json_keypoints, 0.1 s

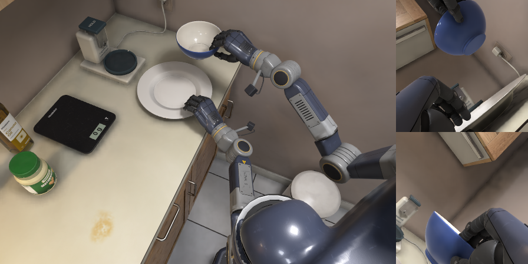R 674 30 199, 71 31 -63, 51 40 76, 3, tips 15 35 124, 22 55 124, 5 52 125, -12 57 122, -26 63 109. L 619 117 31, 80 30 -51, -51 -11 -86, 12, tips 15 -27 124, 21 -54 124, 4 -54 123, -12 -53 121, -28 -56 109. Camera 47 369 837, 48 -23 -84, -37 -93 5
{"right": {"points": [589.3, -8.0, 275.3, 668.1, 24.9, 190.2, 680.0, 34.4, 208.1], "thumb": [15.2, 35.2, 124.1], "index": [21.6, 54.9, 124.4], "middle": [4.6, 52.5, 124.9], "ring": [-12.4, 56.5, 121.8], "little": [-26.4, 63.4, 109.0]}, "left": {"points": [522.2, 81.1, 92.5, 610.7, 115.2, 17.2, 626.7, 118.7, 44.4], "thumb": [15.3, -27.5, 123.9], "index": [20.6, -54.1, 123.5], "middle": [3.5, -54.2, 122.9], "ring": [-11.9, -53.3, 120.8], "little": [-28.0, -55.8, 109.0]}}

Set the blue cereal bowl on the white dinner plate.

{"right": {"points": [588.0, -8.4, 276.1, 668.2, 25.4, 192.9, 678.3, 33.4, 208.3], "thumb": [14.8, 63.4, 111.2], "index": [20.6, 44.9, 120.4], "middle": [4.4, 48.7, 122.9], "ring": [-11.8, 52.3, 120.0], "little": [-25.5, 61.6, 108.6]}, "left": {"points": [501.7, 74.9, 94.9, 586.8, 108.3, 14.2, 609.2, 113.3, 52.0], "thumb": [15.4, -24.8, 123.5], "index": [20.8, -63.3, 125.4], "middle": [3.5, -64.2, 124.9], "ring": [-11.9, -65.3, 121.8], "little": [-28.1, -65.7, 109.6]}}
